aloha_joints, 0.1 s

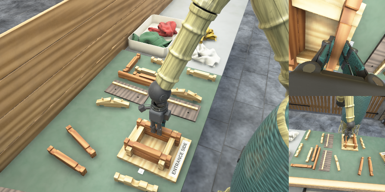R joints 144 -2 26 127 -35 -24 46, 541 -18 84, 0 -1 -100, 18 -98 1, 23. Torso joints 613. Base. Camera 231 499 880, 42 -57 -70, -81 -59 -1
[2.519, -0.042, 0.456, 2.212, -0.617, -0.420, 0.797, 0.21, 0.613, 0.000, 0.000, 0.000]

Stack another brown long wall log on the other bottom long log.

[2.515, -0.044, 0.453, 2.212, -0.619, -0.413, 0.797, 0.35, 0.613, 0.000, 0.000, 0.000]
